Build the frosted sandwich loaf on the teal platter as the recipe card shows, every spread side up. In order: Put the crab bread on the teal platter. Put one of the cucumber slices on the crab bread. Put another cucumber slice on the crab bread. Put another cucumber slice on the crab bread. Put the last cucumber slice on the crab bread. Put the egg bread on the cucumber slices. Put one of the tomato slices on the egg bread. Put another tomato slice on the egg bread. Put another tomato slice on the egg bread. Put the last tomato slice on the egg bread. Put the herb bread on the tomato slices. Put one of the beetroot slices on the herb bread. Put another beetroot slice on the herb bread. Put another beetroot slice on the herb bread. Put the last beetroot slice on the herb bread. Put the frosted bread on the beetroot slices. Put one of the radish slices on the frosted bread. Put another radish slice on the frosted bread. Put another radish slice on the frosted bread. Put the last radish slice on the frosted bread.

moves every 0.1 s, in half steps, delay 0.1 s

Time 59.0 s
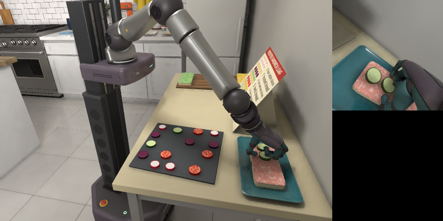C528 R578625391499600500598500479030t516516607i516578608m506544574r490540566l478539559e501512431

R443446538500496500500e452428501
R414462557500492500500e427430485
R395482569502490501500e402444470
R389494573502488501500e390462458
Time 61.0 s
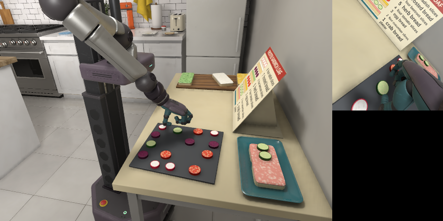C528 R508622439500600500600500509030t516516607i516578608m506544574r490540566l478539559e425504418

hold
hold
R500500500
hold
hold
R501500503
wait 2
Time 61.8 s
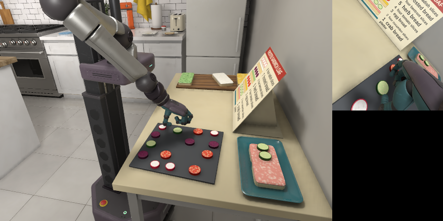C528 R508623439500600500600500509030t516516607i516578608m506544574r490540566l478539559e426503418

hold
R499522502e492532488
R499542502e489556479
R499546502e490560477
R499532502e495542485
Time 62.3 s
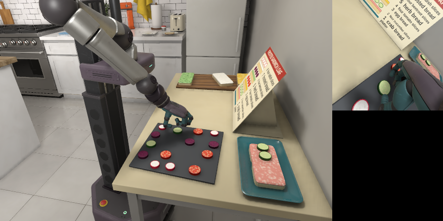C528 R508626439500600500600500509030t516516607i516578608m506544574r490540566l478539559e425508416

R499516502e497522492
Re499510497
R499502502
Rt500499500
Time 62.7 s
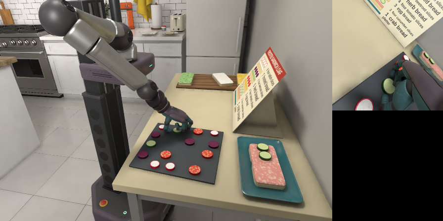C528 R508630439500600500600500509030t515516607i516578607m506544574r490540566l478539559e424514414

hold
Rt501503499i501495500
Rt501504499
Rt501505499i500495500
Rt500501500i500499500
Rt500501500i500499500m500500498r500500498l501500499
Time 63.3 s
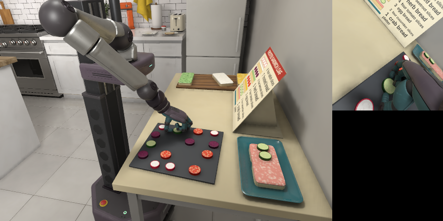C528 R508630439500600500600500509024t516520606i517574607m506544574r490540566l478539559e424514414

Rt500501500m500500497r500500497l501500498
Rm500500497l500500497
Rm500500497r500500498
Rt500502500i500498500
Rr500501499
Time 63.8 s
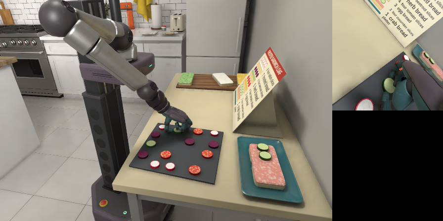C528 R508630439500600500600500509022t516521606i517573607m506544570r490540563l479539556e424514414

hold
hold
R503474499
R509450493
R532436472500502500500i500498500
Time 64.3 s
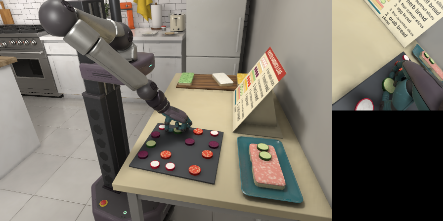C528 R508630439500600500600500509021t516522606i517572607m506544569r490541562l478539556e424513414

R560438450500506500500
R584452429500510500500
R597468419500512500500t501502500
R603482415500512500500
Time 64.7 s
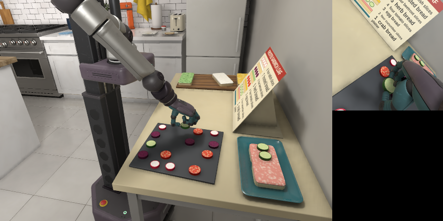C528 R517619431500600500600500506021t516522606i517571607m506544569r490541562l478539556e436498419

R603488413500514500500
R603490413498516499500i500498500
R602490412498516499500e614496522
R601490414499516497500e616502527
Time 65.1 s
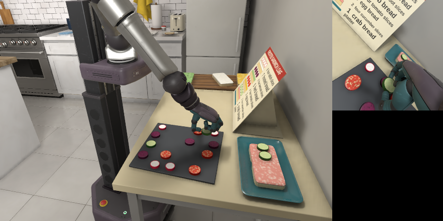C528 R533617417499600501600501499020t517522607i517571607m506544569r490541562l478539556e457494421

R601492414499516497500m500500501e617512531
R601494414498516499500i500499500r500500501l501500501e613524530
R602496412498514499500m500500502e609538528
R601502414498512499500r500499501e604554524
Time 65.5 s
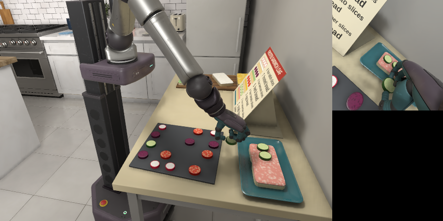C528 R554616399500600501599500487020t517523607i517571608m506544570r490541562l479539556e478495426

R595510418498512499500r500499501l500500501
R579524432m500500501
R560538448498506499500r500500501
R533544470m500500501l500500501
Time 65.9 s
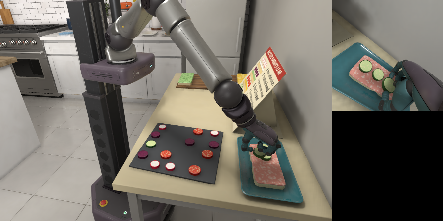C528 R572617384499600500598501480020t517523607i517571608m506544572r491540564l479539558e496506430

R513542488
R501526498
R497512501
Rt500501500
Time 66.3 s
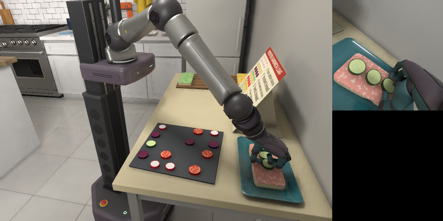C528 R576624380499600500598501479020t517523607i517571608m506544572r491540564l479539558e500516429

hold
hold
Rr500500501
R497498501
hold
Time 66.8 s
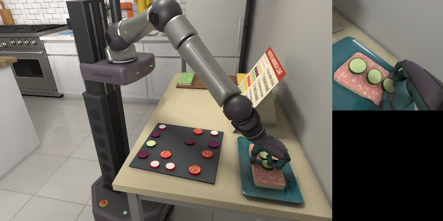C528 R576625380500600500598500479020t517523607i517571608m506544572r491540565l479539558e500516429

R497496501
hold
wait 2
R497500501m500500501
Rt500499500i500501500
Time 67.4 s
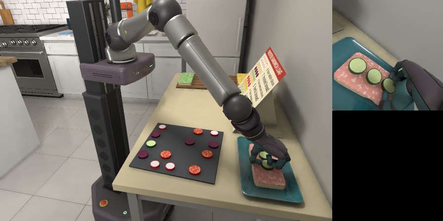C528 R576625380500600500598500479020t517523607i517571608m506544572r491540565l479539559e500516429

R497502501t499496500i499505500m500500501l500500501
Rt499494500i499507499m500500501r500500501
Rt499495500
Rt500497500i500503500
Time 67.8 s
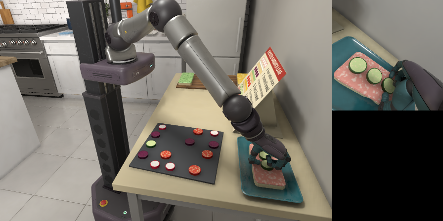C528 R576625380500600500598500479024t516520607i516574608m506543573r491540565l479539559e499516428

hold
R497494503t500499500
R488474504
R473454505
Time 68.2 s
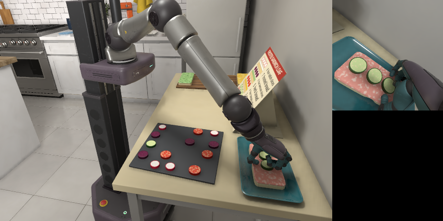C528 R576625380500600500598500479030t516516607i516579608m506543574r491540566l479539559e499516429

R439450509500498500500
R405462513
R383480516500496500500
R375490519
